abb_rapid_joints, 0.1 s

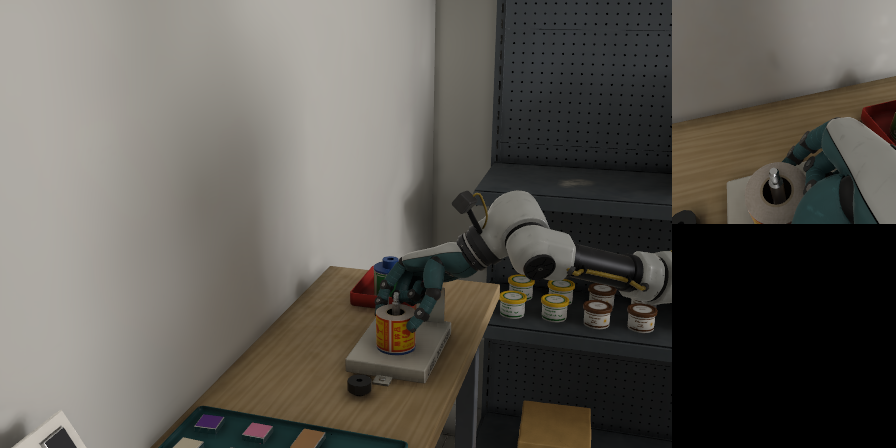R joints 7 16 102 -6 -61 83, 541 -353 72, 58 30 -76, 45 -89 0, 35, tips 15 13 124, 15 80 125, 6 45 63, -10 42 56, -22 42 51. Torso joints 418. Base. Camera 861 738 589, -20 -93 -31, -98 21 -2
MoveAbsJ [7.0,16.0,102.5,-6.5,-61.1,82.9], vmax, fine, tool0;
g_MoveTo 34.8;
Set_thumb [15.3,12.7,124.3];
Set_index [15.3,79.7,125.4];
Set_middle [6.3,45.1,62.9];
Set_ring [-10.2,42.3,56.1];
Set_little [-21.9,41.6,51.4];
Set_torso [418.3];
Set_base [0.0,0.0,0.0];

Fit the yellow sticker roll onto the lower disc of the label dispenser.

MoveAbsJ [7.3,15.1,102.2,-8.4,-61.5,84.2], vmax, fine, tool0;
g_MoveTo 21.2;
Set_thumb [15.3,11.7,124.3];
Set_index [15.3,78.7,125.4];
Set_middle [6.3,44.4,62.7];
Set_ring [-10.6,41.9,56.5];
Set_little [-21.3,40.8,51.6];
Set_base [0.3,0.0,0.0];
